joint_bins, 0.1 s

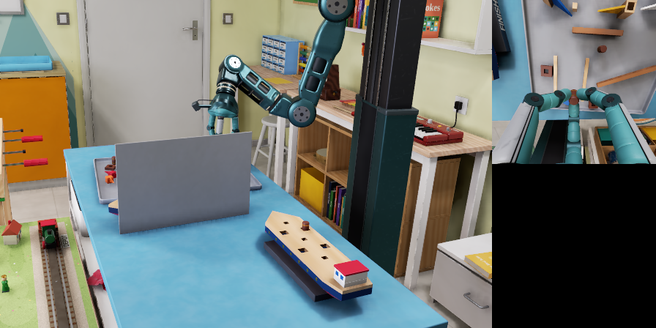R joints 18 7 119 46 -113 114, 416 -28 121, 7 1 -100, -34 -94 -3, 12, tips 0 -14 152, 12 7 152, -13 7 152. Torso joints 721. Base. Camera 690 1544 624, -21 -92 -34, -98 21 3

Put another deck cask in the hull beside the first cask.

117 122 142 126 129 141 0 128 128 128 128 128 128 128 128 128 128 128 128 128
